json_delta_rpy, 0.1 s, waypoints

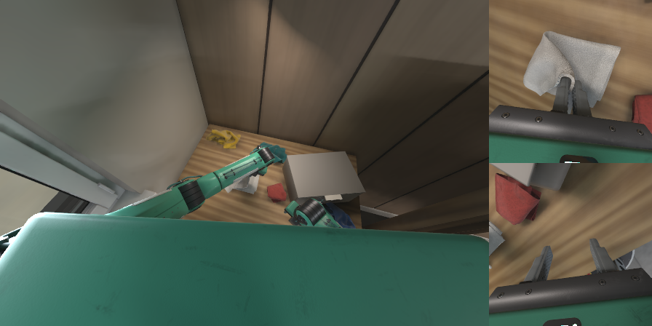R 318 -205 941, 16 3 -99, -67 -73 -14, 59. L 556 -2 889, 6 32 -95, -18 -93 -33, 8. Base. Head 3 58. Camera 123 2 1701, 53 3 -85, 5 -100 0

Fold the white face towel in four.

{"right": {"position": {"x": -0.1, "y": 0.2, "z": 0.1}}, "left": {"position": {"x": 2.9, "y": -11.0, "z": -12.1}, "rotation": {"roll": -0.8, "pitch": 0.1, "yaw": 0.0}, "grip": 0.06}, "base": {"forward": 0.4, "left": -0.6, "turn_left": 0.0}, "head": {"pan": 0.1, "tilt": 0.0}}
